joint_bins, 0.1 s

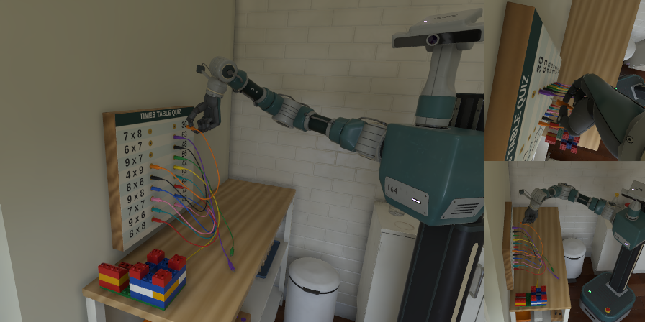R joints 106 61 -79 83 -100 103 -15, 606 -384 365, 72 22 -66, -47 -55 -70, 0, tips 18 36 106, 18 56 108, 6 45 63, -10 43 55, -22 42 50. Torso joints 590. Base. Camera 667 543 511, -24 -93 -26, -97 24 5

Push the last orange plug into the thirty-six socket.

126 129 128 126 126 122 121 0 128 128 128 128 128 128 128 128 128 128 128 128 128 128 128 128 128 128 128
